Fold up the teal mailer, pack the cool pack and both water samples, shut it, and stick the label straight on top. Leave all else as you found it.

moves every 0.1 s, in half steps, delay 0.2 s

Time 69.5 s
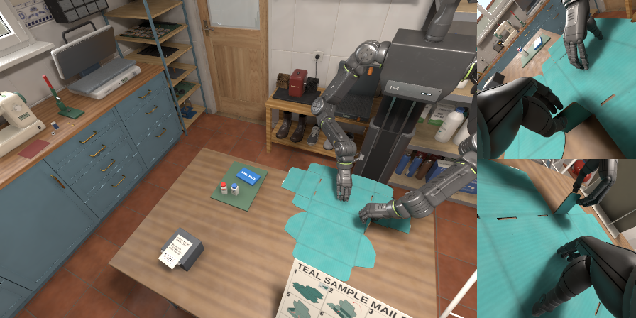C545 R599739425500600506492506400080t513490603i518589604m504590605r489590602l476588586e590689519 L608726380500600500587500451011t514471603i518448604m503446604r489445602l477443592e686656401

Lt500495499i500504500m500502500r500506500l500506500
Lt500494498i500504499m500503499r500507500l500507500
L500502500t500494498i500504499r500506500l500506500
Lt501493497i500505498m500503499r500504500l500504500
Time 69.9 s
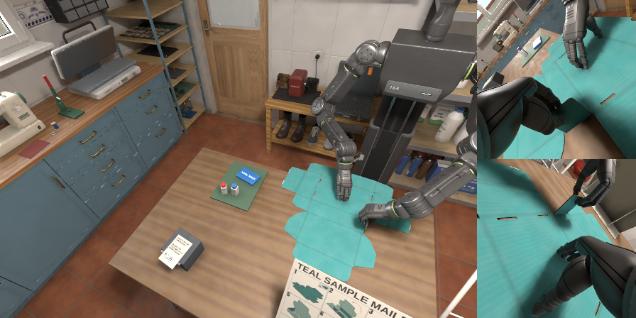C545 R599739425500600506492506400080t513490603i518589604m504590605r489590602l476588586e590689519 L608726380500600500587500451003t514466602i518452604m503448604r489446602l477445592e685656401

Rm499508500 Lt501492497i499506498
Lt501491497m500503500r501503499
L501502498t501490496i499507498r501504499
Lt502488495i500508497m500503499l500501500
Rm499508499 Lt502486494i500510497m501504499l500502500
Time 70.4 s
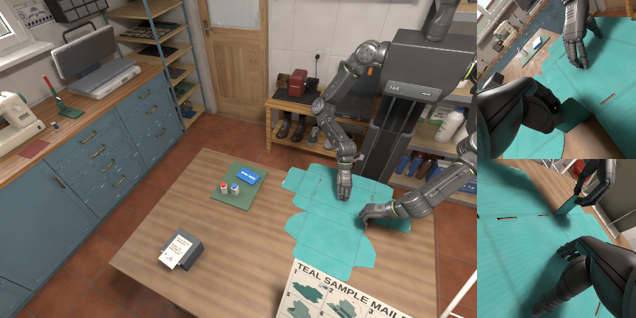C545 R599739425500600506493506400080t513490603i518589604m503590605r489590602l476588586e590689519 L608726380500600500587500451000t513464602i517453604m503452604r489452602l477452592e685656401

Lt502485493i500510496
L501500506t502484493i500511496m500505499r500504498
L503494520500496500500t502482491i499512495m500505498l500501500
L508490536500494500500t503481491m500505498
Rm499508500 L512488547500490500500t503479490i499513495m500506498l500501500e557488471
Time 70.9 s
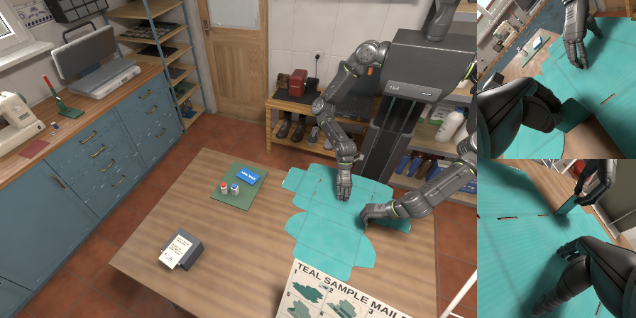C545 R599739425500600506493506400080t513490603i518589604m503590605r489590602l476588586e590689519 L608726380500600500587500451000t513464602i518454604m503453604r489453602l476454592e685656401

L517490553500488500500t504478489i500514494
L519496557502488501500t505477487i500515493m501507497l501502500
L521502558502486501500t506476486i500517492m501508496
Rm499509500 L521510558500486500500t507475486
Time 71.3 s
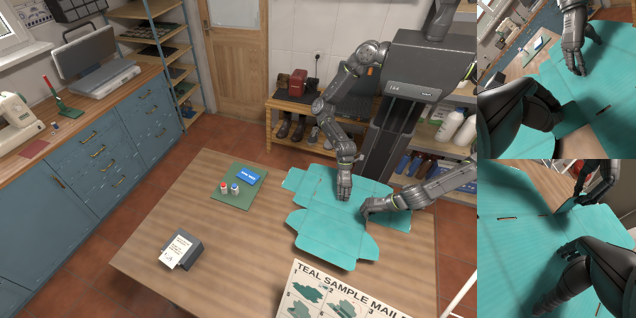C545 R599739424500600506493506400080t513490603i518589604m503589605r489590602l476588586e590689519 L609724386500600498589499455000t511463602i515454605m503453604r489453602l476455592e693654397

L522518557499486502500
Rm499509500 L521524556496486502500
L520534553495486504500e520494493
L520540550493486502500i496518491r500502500l504503499
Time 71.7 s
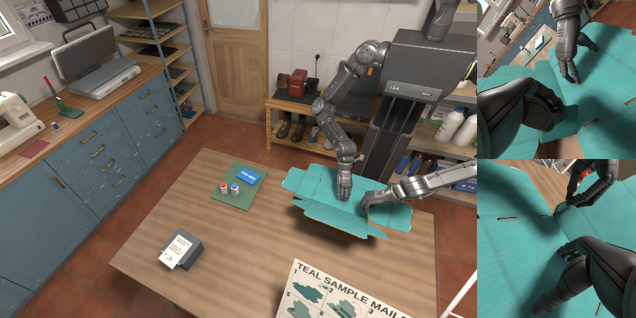C545 R599739424500600506493506400080t513490603i518589604m503589605r489590602l476588586e590689519 L612725394499600496593500462000t512463602i520454605m503454604r489454602l475456592e700653394

L515536539
L511526528497494500500
hold
Lt506475486i499520490r501502499l500501499
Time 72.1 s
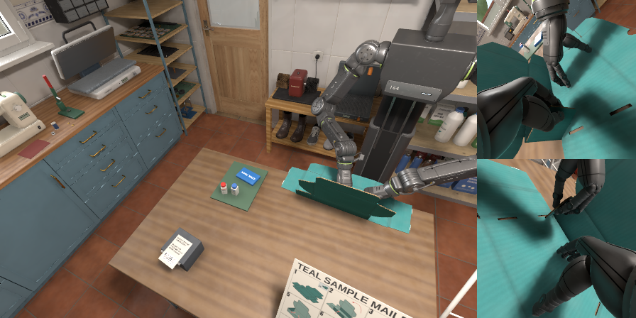C545 R599739425500600506493506400080t513490603i518589604m503590605r489590602l476588586e590689519 L615730400497600492595500469000t513463602i517453605m503454604r489455602l478456592e703652393

Rm500509499 L502506504503498500500
hold
Lt506475485r500501500l499500500
hold
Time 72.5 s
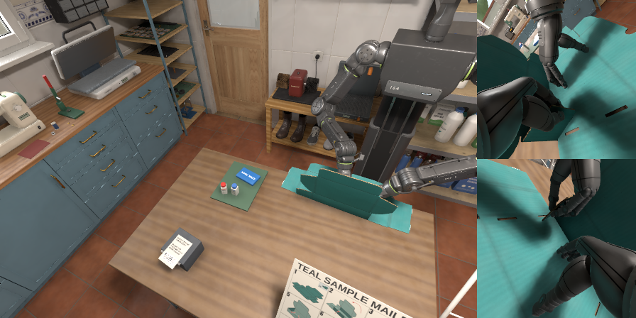C545 R599739424500600506493506400080t513490603i518589604m503589605r489590602l476588586e590689519 L615731401497600491595500469000t513463602i518453605m503454603r490455602l478457591e703652393

L500510503t506478488i499518491m500506498r499500500
L499522504501496498500t506481490i499517492m500505499
L496534505501492498500t505482492i499516493
L498542503500490500500t505484492m501505498
L496544499500488500500t504485493i503515493m501504498r501502499
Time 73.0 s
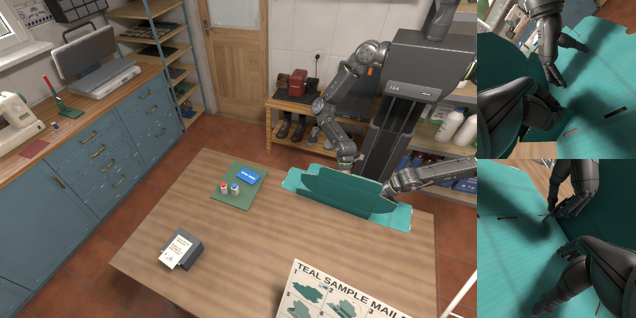C545 R599739425500600506492506400080t513490603i518589604m503590605r489590602l476588586e590689519 L615732402497600492596500470000t513463602i514453605m503454604r489455602l477456591e703653393

L495542496500486500500t502486494i503515494
L494540495500484500500t501487494i503514494m500503499
Rm500506500 L494542495498482499500t499486494i502510497
Rm500506500 L491538498498480499500
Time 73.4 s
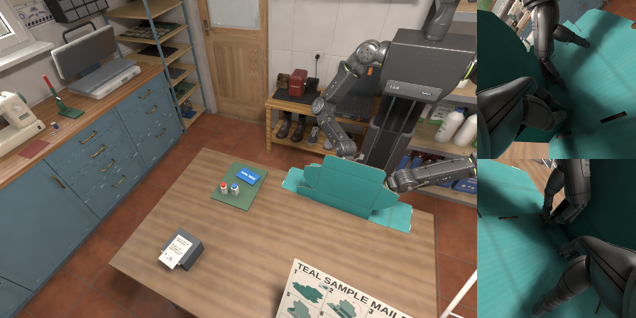C545 R599739425500600507492507401080t513490603i518589604m503592605r489590602l476588586e590689519 L614736403497600491597501476000t517464603i515454605m504455603r490457601l477456591e702656395

Rm500506500 L490532497498480499500i500509497
Rm501506500 L490526497498482499500
Li501509496
Rm501505500 L494522495t499485493
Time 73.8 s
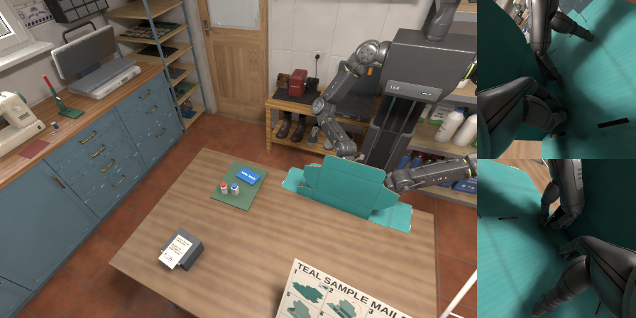C545 R599739425500600507492507401080t513490603i518589604m502591605r489590602l476588586e590689519 L613739403498600490599500486000t516465603i516455605m503456604r490457601l477456591e702661398

hold
Rm502504500
hold
hold
Rm502503501 Lt500475488i499511495m501503498r500501500
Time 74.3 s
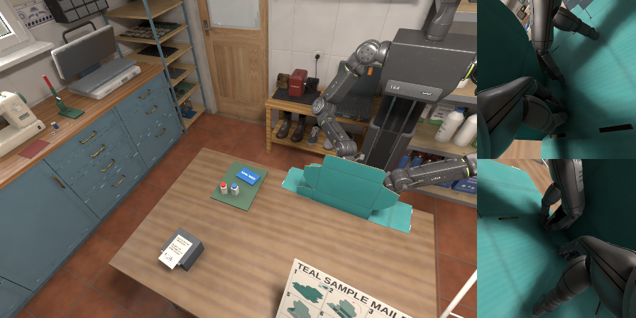C545 R599739425500600507492507401080t513490603i518589604m503591605r489590602l476588586e590689518 L613740403499599490599500490000t516467603i518457604m503457603r490457601l477456591e702662399

Lt501472485i499513494m501505498
Rm502502501 Lt501471484
Lr500502500
L498520493507500500500
R498512499m502501501 L498520493516500502500
R494492501 L497520490523500502500
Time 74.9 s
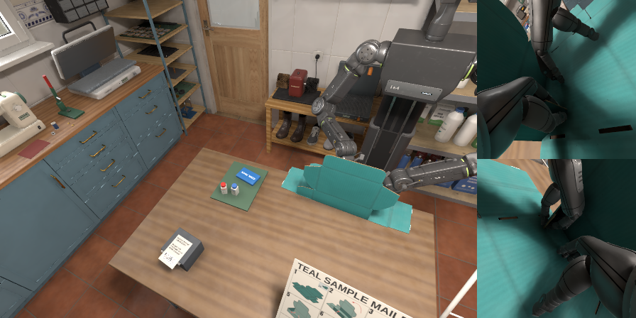C545 R599739425500600507492507401080t513490603i518589604m503591605r489590602l476588586e590689518 L613740403499599490599500490000t515466603i514457604m504457603r490458601l477456591e701662399

R487468508506498499500 L497520490526500502500r501502499e481484496
R464452525498496499500m502500501 L497520490519498502500
R438442546488496499500m500498500 L499520492512498501500
R416448565483494500500m499497499
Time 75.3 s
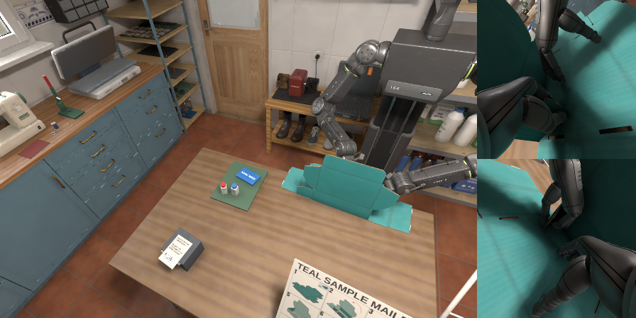C545 R599738426500600508492508401080t513490603i518589604m505593606r489590602l476588586e589689519 L612740403497600499599503489000t515465603i514456604m504457603r490458601l479457591e701660398

R403454575478494499500
R392462574477494500500
R384470568480494500500m499500500
R377480560483494500500
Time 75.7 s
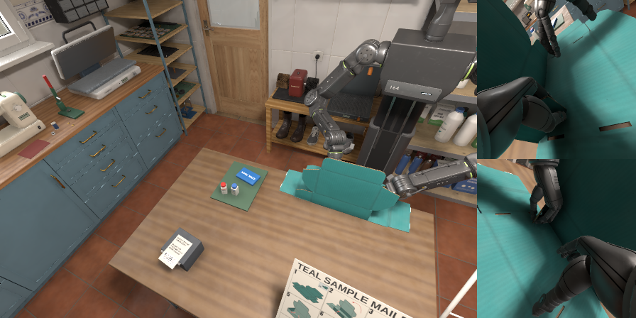C545 R588729434500600500495500400080t513490603i518589604m504590605r489590602l476588586e581683531 L612740402495600502599505490000t515464602i514455604m504456604r490458601l479457591e700659397

R371490551486496499500
R367500543487496500500
R362506536489498502500
R359508534489498502500
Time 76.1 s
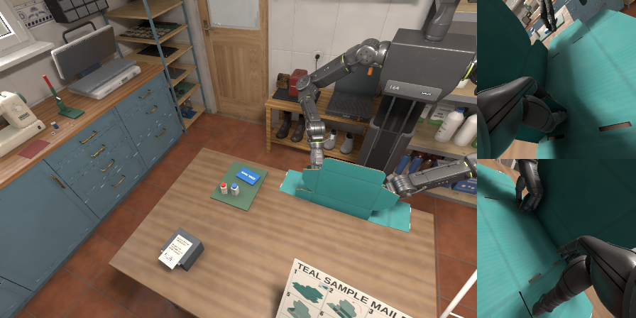C545 R570725444501600490499490401080t513490603i518589604m503590605r489590602l476588586e572669544 L612740402495600502599505490000t515464602i514455604m504456604r490458601l479457591e700659397

R364508530490498500500
R399504521
R442502511
hold
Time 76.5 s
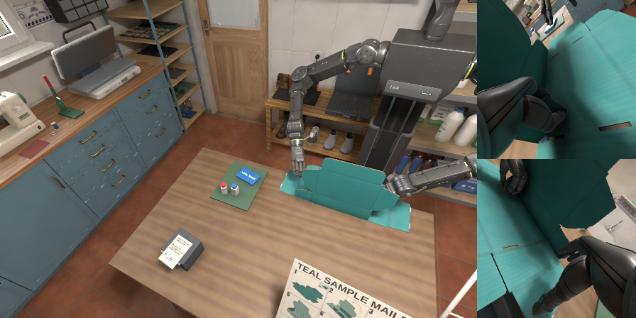C545 R550726451501599484501484401080t513490603i518589604m503590605r489590602l476588586e566660546 L612740402495600502599505490000t515464602i514455604m504456604r490458601l479457591e700659397

hold
R498502496
hold
hold
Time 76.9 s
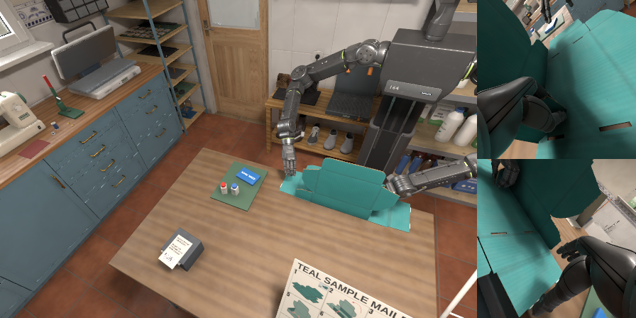C545 R542726453501598482501482402080t513490603i518589604m503590605r489590602l476588586e565659546 L612740402495600502599505490000t515464602i514455604m504456604r490458601l479457591e700659397

hold
Re488480496
Re476462492
Re468448486
Re469448484
Re472450484
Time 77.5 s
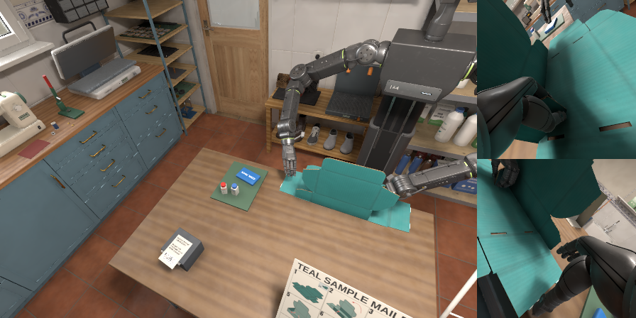C545 R542726452501598482501482402080t513490603i518589604m503590605r489590602l476588586e564657545 L612740402495600502599505490000t515464602i514455604m504456604r490458601l479457591e700659397

Re474454481
Re479458482
Re482462481
Re485468484
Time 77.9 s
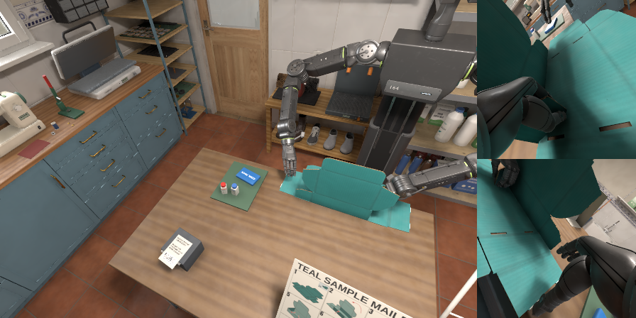C545 R542726452501598482501482402080t513490603i518589604m503590605r489590602l476588586e559649542 L612740402495600502599505490000t515464602i514455604m504456604r490458601l479457591e700659397

R496502495e486472482
R483508470502498501500
R465512436504496501500
R451518408504494501500
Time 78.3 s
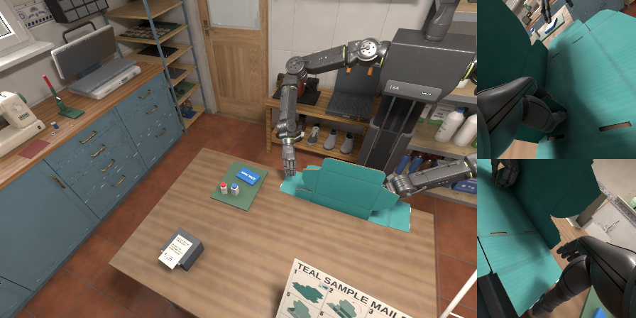C545 R542726452501598482501482402080t513490603i518589604m503590605r489590602l476588586e557644540 L612740402495600502599505490000t515464602i514455604m504456604r490458601l479457591e700659397

R444518392504494501500
R458520396504496501500
R480518404504496501500
R515518426e507516430
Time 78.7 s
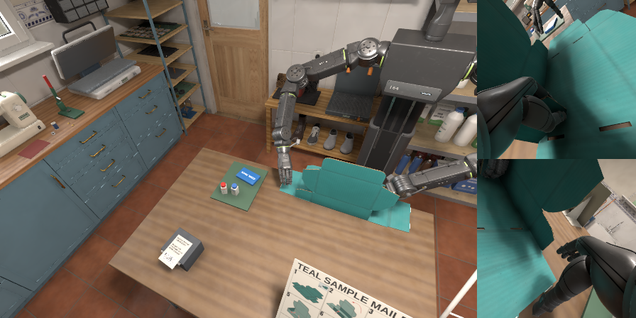C545 R535729440501599484504484401080t513490603i518589604m503590605r489590602l476588586e556649528 L612740402495600502599505490000t515464602i514455604m504456604r490458601l479457591e700659397

R546516449e502502461
R562516484497500500500e496490502
R568514516493500500500
R566512542488500499500
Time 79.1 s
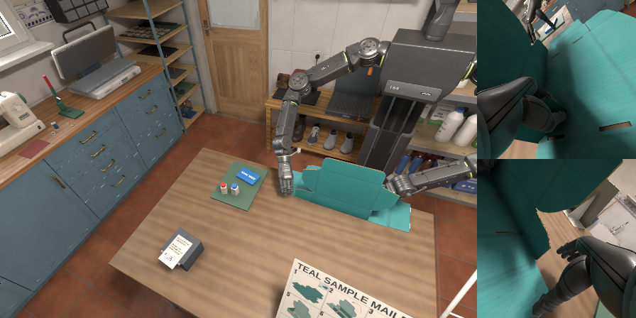C545 R537731429501599486505486401080t513490603i518589604m503590605r489590602l476588586e557653516 L612740402495600502599505490000t515464602i514455604m504456604r490458601l479457591e700659397

R566510555486500499500
R573510553487500498500
R580510543487500498500
R589510522488502499500
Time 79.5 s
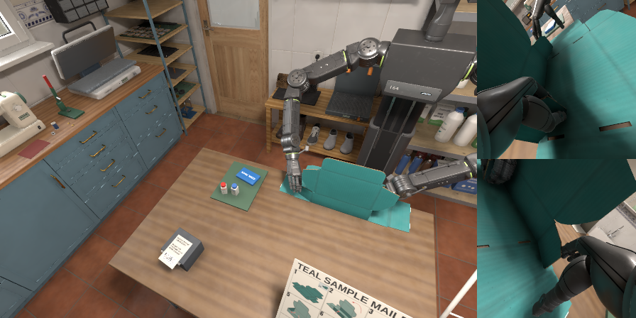C545 R547733435501598480505480402080t513490603i517589604m503590605r489590602l476588586e557651523 L612740402495600502599505490000t515464602i514455604m504456604r490458601l479457591e700659397

R592508501488506499500e492480491
R591506479488516499500e489478459
R587504465491526498500i501499500e493488440
R576504452493538500500e498496423
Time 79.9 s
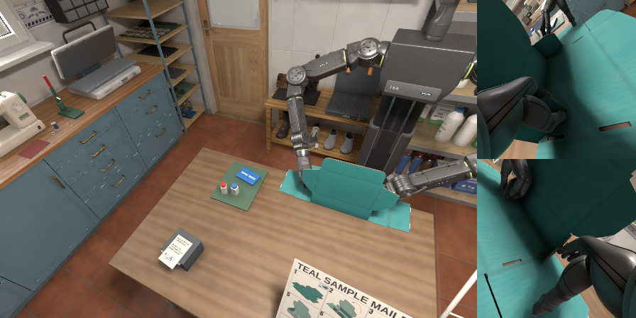C545 R561734438501596472503472404080t513490603i517589604m503590605r489590602l476588586e556650528 L612740402495600502599505490000t515464602i514455604m504456604r490458601l479457591e700659397

R565504444497544500500i502501500e505506414
R549504442502542501500e510514417
R533502443503534502500e513516427
R519502454502522501500e511512448
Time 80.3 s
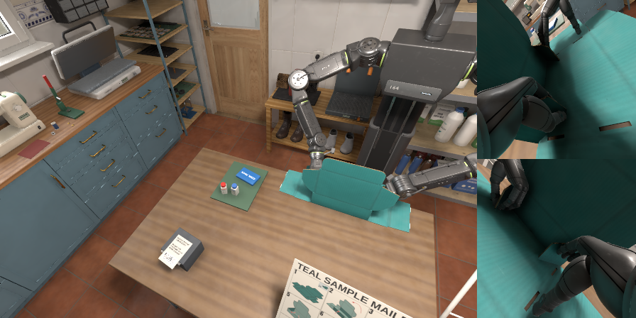C545 R572734431496595468484468407080t513490603i518588604m503590605r490590602l476588586e555649518 L612740402495600502599505490000t515464602i514455604m504456604r490458601l479457591e700659397

R508500473i500501499e506506472
R494494505500494500500i500502499e496492512
R481486536500478500500
R470466553500468500500i500502499
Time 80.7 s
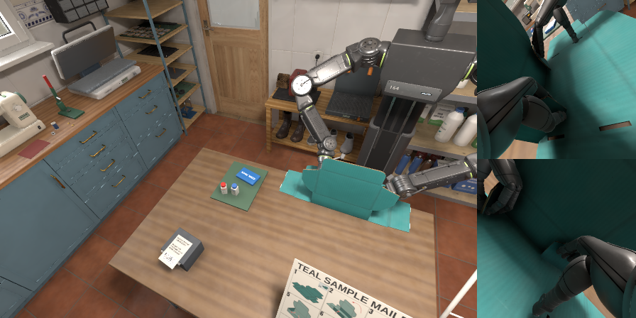C545 R575734425491595470473469409080t513490603i518588605m503589605r490590602l476588586e557650509 L612740402495600502599505490000t515464602i514455604m504456604r490458601l479457591e700659397

R469446554500464500500i499503499
R493448552493474502500i499504499
R528462549485488504500
R571492549472504507500
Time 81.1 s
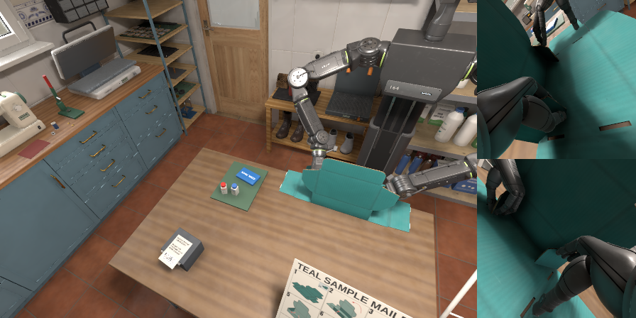C545 R572728433496595469488468406080t513490603i518587605m503589605r489590602l476588586e554646517 L612740402495600502599505490000t515464602i514455604m504456604r490458601l479457591e700659397

R604514548462514507500i500501500
R625530550455522506500
R637538551452524507500
R640542550452526507500
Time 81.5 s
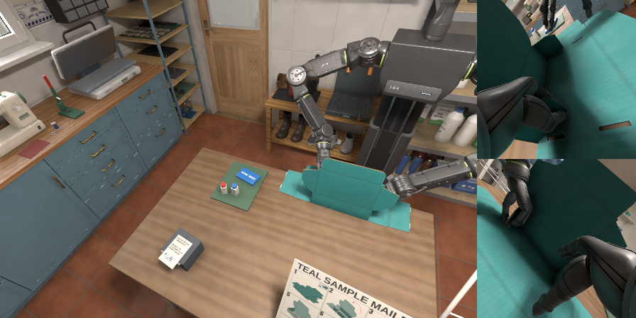C545 R582727440491589456488455411080t513490603i517589604m503589605r490590602l476588586e555647526 L612740402495600502599505490000t515464602i514455604m504456604r490458601l479457591e700659397

R640548550454524508500e585634474
R638554549455520506500e604638488
R638560546457516507500e632638524
R636566545461512508500e657632558
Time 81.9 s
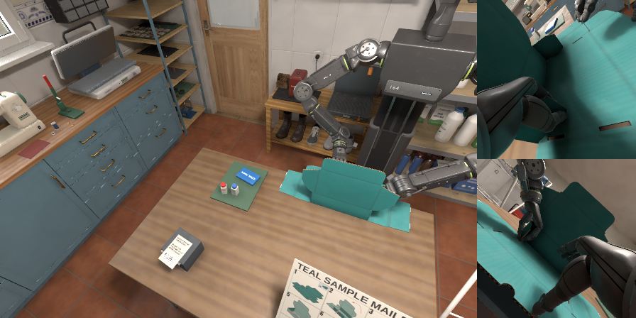C545 R602733447480575437480434427080t513490603i517589604m503589605r490590602l476588586e564665525 L612740402495600502599505490000t515464602i514455604m504456604r490458601l479457591e700659397

R629572545466510509500e676616575
R612586537473508510500e678594559
R590598523480506507500e674574531
R558596496e641552496
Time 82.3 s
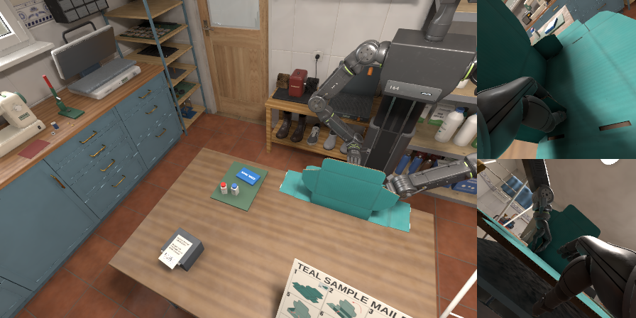C545 R623742453473559424480419445080t513490603i517589604m503589605r490590602l476588586e586686530 L612740402495600502599505490000t515464602i514455604m504456604r490458601l479457591e700659397

R524580471
R501540458
R489494459
R485452466512500497500
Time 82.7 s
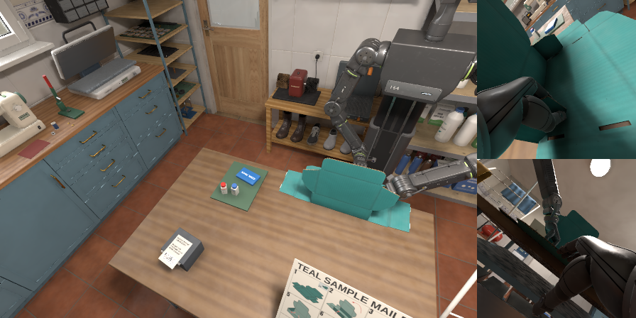C545 R632756453470552420481415451080t513490603i517589604m503589605r490590602l476588586e610696531 L612740402495600502599505489000t515464602i514455604m504456604r490458601l478457591e699659397

R485426474520500493500
R481414468533500490500
R479412459541500486500m501505499e430466540
R476418449546498482500m501507499r500503499 L505520506
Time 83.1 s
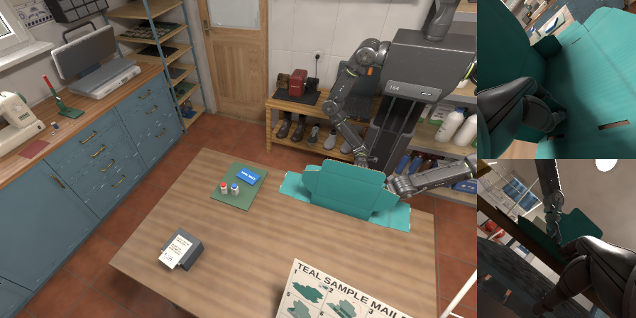C545 R630750449470558424479418446080t513490603i517589604m503585606r489588603l476588586e607695532 L612740401495600503599505490000t515464602i514454605m504456604r490458601l478457591e699659397

R473428442550496480500m501507499
R469444434551496479500e462486494
R467452430550496480500m501503500r500499500
R467470427546496482500r500499500
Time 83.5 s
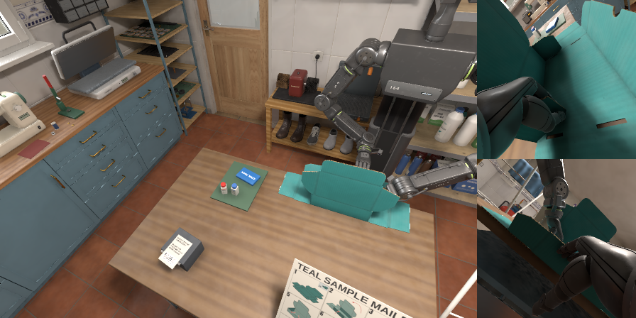C545 R626738443476576440472435429080t513490603i517589604m503589605r489591602l476588586e598691538 L612740401495600504599505490000t514464602i514455605m504455604r490457601l477457591e699659397

R465488426542496484500
R469508434530496487500m500505500
R475520446519498492500r500501500
R482520464m499508499
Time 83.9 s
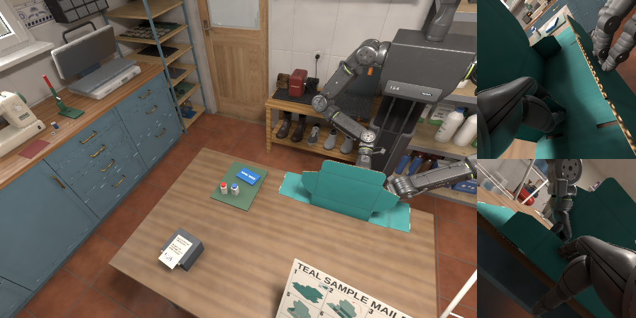C545 R621735433484590460467457416080t513490603i517589604m504587606r489589602l476588586e594690532 L612740401495600504599505490000t514464602i514455605m504455604r490457601l477457591e700659397

R489514482m499509499
R488502509500498500500m500512499
R486486535497498500500m500514499
R467482563490500503500m499515498
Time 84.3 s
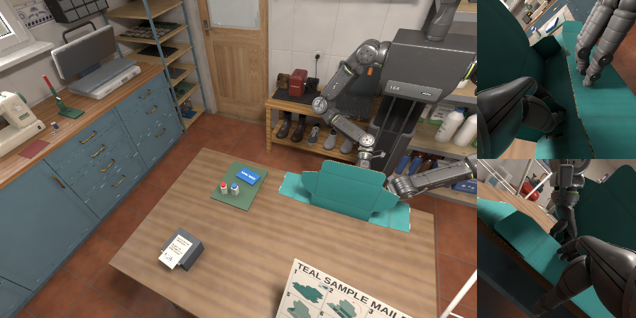C545 R620736428486592463467461414080t513490603i517589604m504583605r489590602l476588586e593690527 L612740401495600504599505490000t514464602i514454605m504455604r490457601l477457591e699659397

R449484584484500505500
R432494594480500507500
R420502595477500508500m498501500
R413508592478500509500m498498500
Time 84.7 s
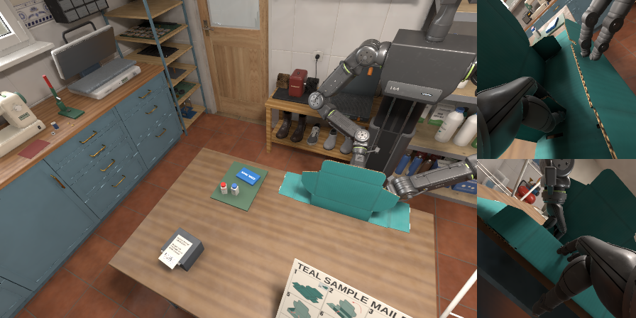C545 R615734437484589458468455417080t513490603i517589604m504597604r489590602l476588586e589687535 L612740401495600504599505490000t514464602i514455604m504455604r490457601l477457591e700659397

R408512589480498507500m499497500
R402516586m500496500
R397518583m500497501
R393516579m500496501
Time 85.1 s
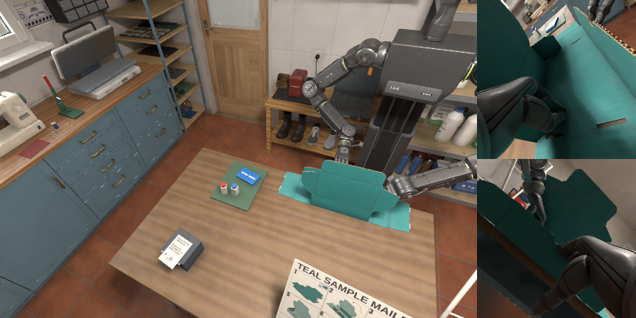C545 R601735451480583448470444422080t513490603i517589604m502595604r489590602l476588586e583678548 L612740401496600504599505490000t514464602i514455604m504455604r490457601l477457591e700659397

R391516575503500500500m501497501
R414512558
R446508535
hold
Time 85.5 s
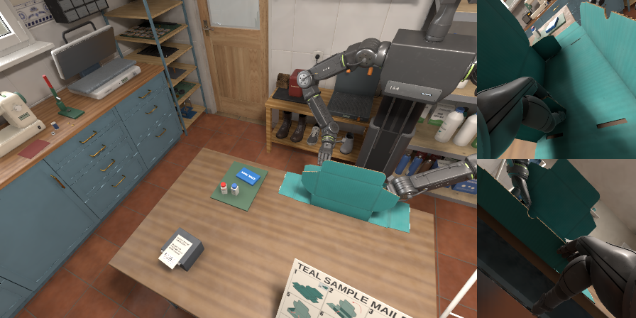C545 R585737463481582447471443423080t513490603i517589604m503590605r489590602l476588586e576667555 L612740401496600504599505490000t514464602i514455604m504455604r490457601l477457591e700659397

hold
hold
hold
hold
hold
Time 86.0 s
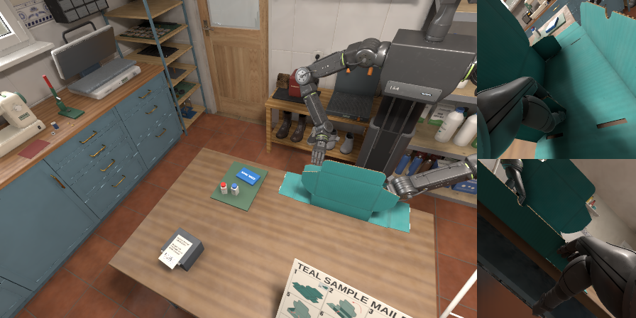C545 R580738466481583447471444423080t513490603i517589604m504590605r489590602l476588586e574663557 L612740401496600504599505490000t514464602i514455604m504456604r490458601l477457591e700659397

R500500500
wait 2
R462496501511498496500
R424492501520494493500
R407486487525488494500
R417480470522484494500
R439478449518480496500
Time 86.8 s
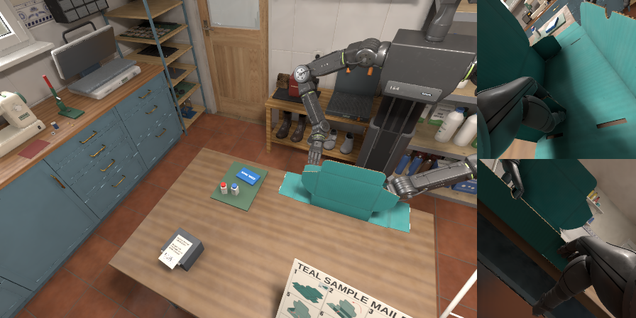C545 R574738467483586452471449419080t513490603i517589604m504590605r489590602l476588586e572660556 L612740401496600504599505490000t514464602i514455604m504456604r490458601l477457591e700659397

R457478435515480496500
R481478428515480496500
R507476428514484495500
R535474437515488496500
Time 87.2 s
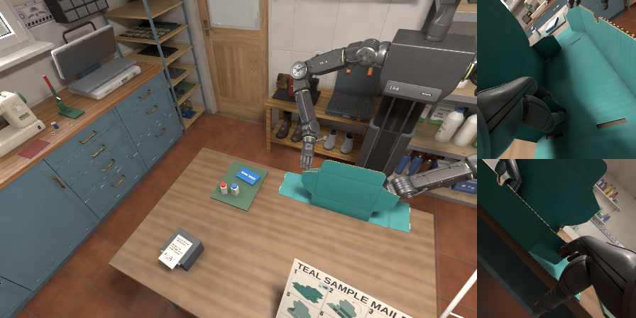C545 R565735460490591460478459412080t513490603i517587605m504590605r489590602l476588586e566655553 L612740401496600504599505490000t514464602i514455604m504456604r490458601l477457591e700659397

R556474449515492496500i501503499
R571478469520496497500
R580486487522498497500i501503499
R582492504524498495500i501503499e482486461
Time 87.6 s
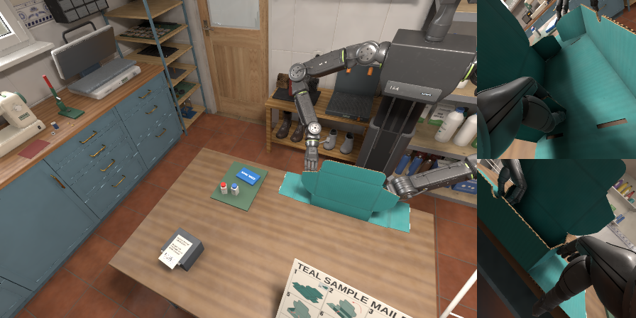C545 R569731450494594467483466407080t513490603i517588605m504590605r489590602l476588586e563654546 L612740401496600504599505490000t514464602i514455604m504456604r490458601l477457591e700659397

R580500517524498495500e477476455
R565504524520498497500e480478460
R548508526514500498500i501500500e488486473
R530508520
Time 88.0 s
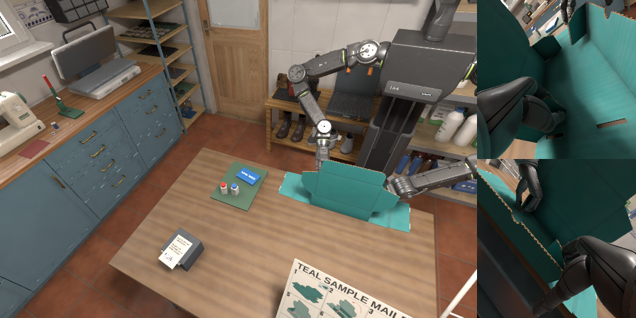C545 R582730450496597478483477404080t513490603i517591603m504590605r489590602l476588586e560652540 L612740401496600504599505490000t514464602i514455604m504456604r490458601l477457591e700659397

R514502511i501499501
R491492496498500499500
R472482484494500501500i501498501
R461466478492500501500
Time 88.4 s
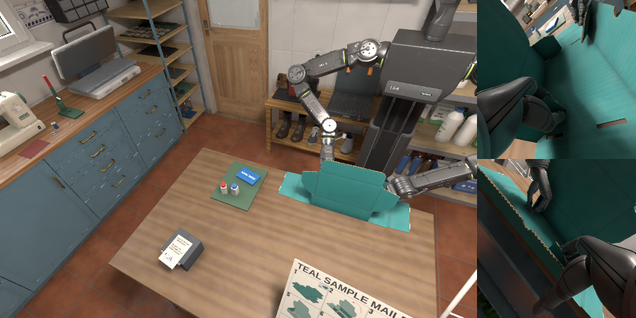C545 R587731453497598482483482403080t513490603i518591604m504590605r489590602l476588586e558650537 L612740401496600504599505490000t514464602i514455604m504456604r490458601l477457591e700659397

R460454480489500502500
R465436483e483446502
R471430488492500501500i499500500e479432492
R482444494e481440488
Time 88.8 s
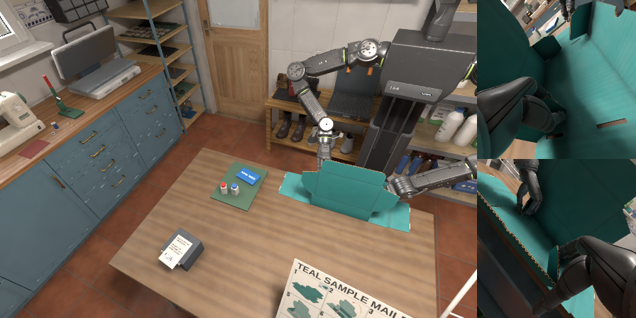C545 R581726450496597478483478404080t513490603i519589604m504590605r489590602l476588586e557648538 L612740401496600504599505490000t514464602i514455604m504456604r490458601l477457591e700659397

R490466497
hold
hold
hold
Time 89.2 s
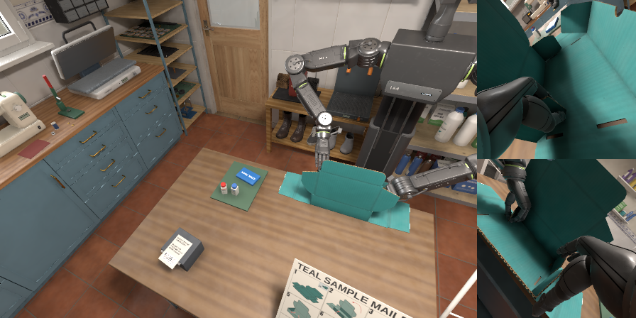C545 R578718449496597475483475405080t513490603i518589604m504590605r489590602l476588586e555639537 L612740401496600504599505490000t514464602i514455604m504456604r490458601l477457591e700659397

hold
hold
R458494489483496500500
R420490480468490499500
